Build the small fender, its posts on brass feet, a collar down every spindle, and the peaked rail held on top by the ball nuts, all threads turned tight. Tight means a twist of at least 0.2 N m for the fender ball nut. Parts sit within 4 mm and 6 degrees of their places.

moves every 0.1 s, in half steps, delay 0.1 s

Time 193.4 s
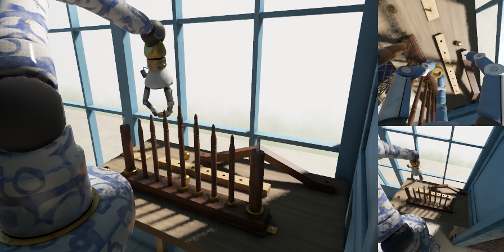C520 R476560453502599510599497514055t500478647i555532647m482511646e421464393

R525434398489510502500
R520446399491508501500
R515462412493506500500e501466442
R509476430e498476456
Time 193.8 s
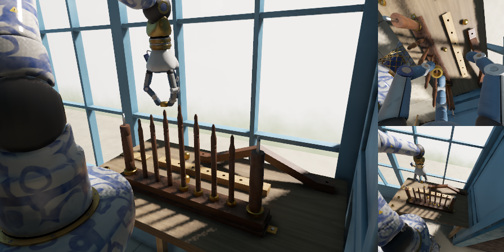C520 R481547431501600505600498508055t500478647i555532647m482511646e422454378

R506486453496502500500e499486469
R504494473
R502500489
R501502497
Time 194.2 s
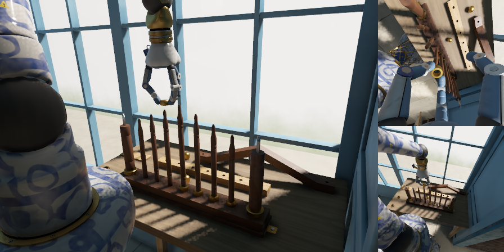C520 R482545423501600504600499507055t500478647i555532647m482511646e423452373

hold
hold
R500500500
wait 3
R498502497506500498500
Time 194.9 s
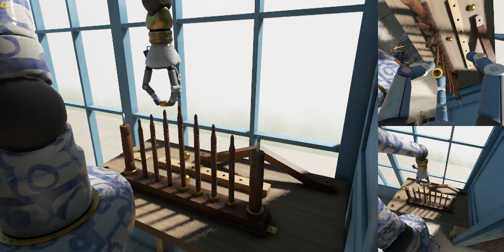C520 R482545422501600503600499507055t500478647i555532647m482511646e422452373

R496506493511500498500
R496514493509500499500
R499522498501500502500
R501526502492500505500
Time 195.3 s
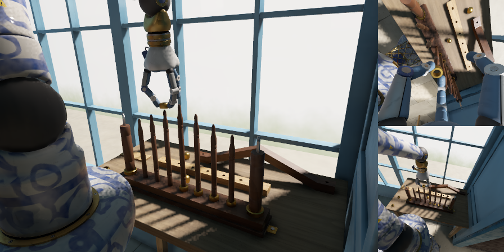C520 R481547422502600509600498507055t500478647i555532647m482511646e423450371

R502526503482500509500
R503518505471500514500
R503512505463500519500
R503510505459500522500
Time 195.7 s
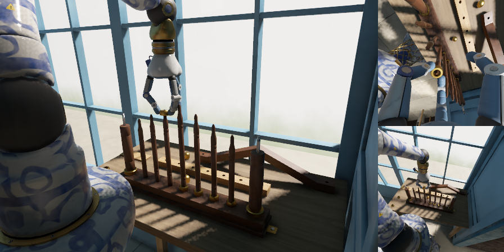C520 R482552422493599492600507506055t500478647i555532647m482511646e426458387

R503508505459500522500
R503508505458500520500
R502508503456500521500
R502508503458502523500
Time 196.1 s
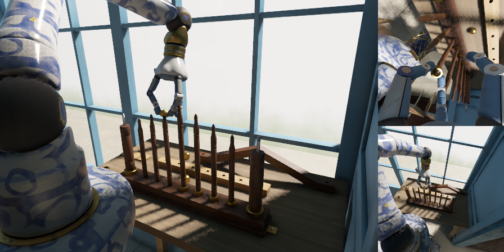C520 R482554422479590461597524502055t500478647i555532647m482511646e434472404

R502510503459502522500e545576559
R501516502466500517500e536572548
R500524500474500515500
R500534500484500508500
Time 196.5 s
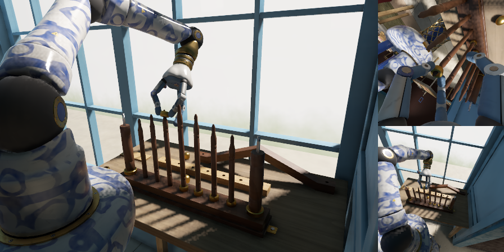C520 R482556422467571438593537493055t500478647i555532647m482511646e442487414

R500548500
R500566500
R499580498
R500592500
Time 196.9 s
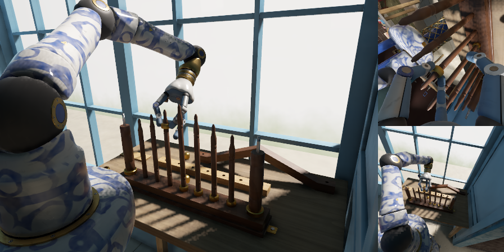C520 R482568422465567435592539490055t500478647i555532647m482511646e444495418

R500598500e509556521
R501598502e507560519
R500592500e510556515
R500576500e512548511
